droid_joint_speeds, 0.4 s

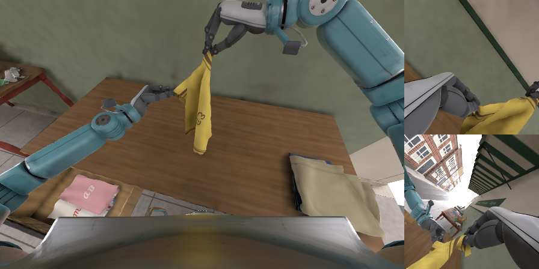R joints 81 38 -56 100 106 -46 -23, 497 -19 1280, 18 57 -80, 20 78 60, 0, tips 19 41 126, 22 53 126, 3 44 122. L joints 32 51 -46 113 140 1 7, 499 103 1148, 14 -99 7, -99 -14 1, 0, tips 14 -42 124, 21 -47 124, 4 -46 125. Torso joints 395. Base. Head 0 55. Camera 113 0 1441, 57 0 -82, 0 -100 0

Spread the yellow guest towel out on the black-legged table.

[-0.01, 0.25, -0.21, 0.45, -1.04, 0.48, 1.18, 1.00, 0.000, 0.000, 0.000, 0.000, 0.000, 0.000, 0.000, 0.000, 0.000, -0.12, -0.12, 0.37, -0.31, 0.07, -0.76, -0.05, 1.00, 0.000, 0.000, 0.000, 0.000, 0.000, 0.000, 0.000, 0.000, 0.000, 0.000, 0.000, 0.000, 0.000, 0.00, 0.00]
